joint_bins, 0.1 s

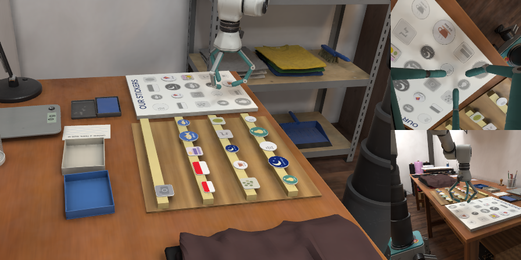R joints 41 81 -79 128 59 -66 -50, 354 -386 35, 0 0 -100, -22 97 0, 47, tips 0 -30 167, 26 16 168, -26 15 168. Torso joints 412. Base. Camera 820 834 636, -26 -83 -50, -96 27 6

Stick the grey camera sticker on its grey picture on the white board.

131 116 129 125 128 120 133 69 128 128 128 128 128 128 128 128 128 128 128 128 128
